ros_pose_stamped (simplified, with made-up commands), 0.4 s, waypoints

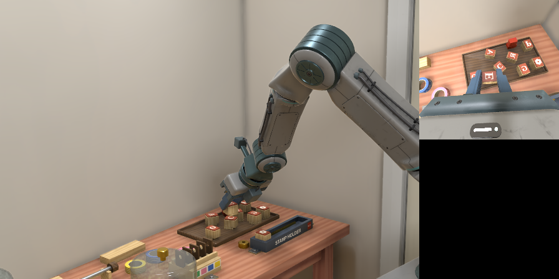R 640 76 92, 69 -6 -72, -9 -100 0, 30. Camera -575 1154 686, 74 -62 -25, -65 -76 -3
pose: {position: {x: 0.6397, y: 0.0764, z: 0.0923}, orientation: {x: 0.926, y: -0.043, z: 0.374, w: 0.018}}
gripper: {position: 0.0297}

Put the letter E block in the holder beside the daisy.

pose: {position: {x: 0.6035, y: 0.0644, z: 0.0917}, orientation: {x: 0.891, y: -0.257, z: 0.359, w: 0.104}}
gripper: {position: 0.0007}
